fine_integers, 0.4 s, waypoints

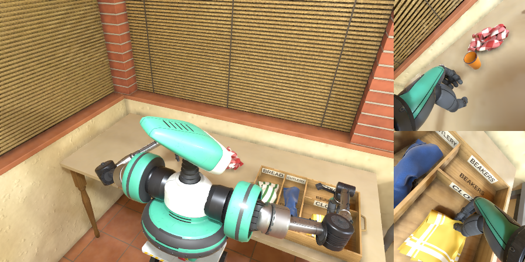R 477 -524 844, -37 1 -93, 93 -1 -37, 0, tips 14 36 125, 21 51 126, 4 51 126, -13 47 122, -28 49 109. L 490 300 940, 1 -1 -100, -100 0 -1, 36, tips 15 -22 124, 21 -72 126, 4 -72 125, -13 -73 122, -27 -75 109. Base. Camera -594 -336 1915, 76 37 -54, 43 -90 -1
47673,-52407,84410,-20270,-20023,3769,27,1395,3569,12511,2124,5075,12579,442,5117,12557,-1296,4718,12172,-2780,4914,10936,48969,30042,93989,-22229,22165,-200,3587,1532,-2153,12403,2121,-7243,12562,357,-7236,12518,-1279,-7314,12187,-2746,-7485,10937,0,0,0

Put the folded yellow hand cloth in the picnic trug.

48446,-52424,83667,-20294,-20037,3763,0,1559,4595,12223,2046,4429,12390,422,4832,12446,-1295,4709,12170,-2777,4988,10935,48978,30033,93979,-22230,22167,-202,3584,1459,-2192,12406,2117,-7227,12559,361,-7172,12514,-1274,-7257,12182,-2738,-7442,10936,6,16,4
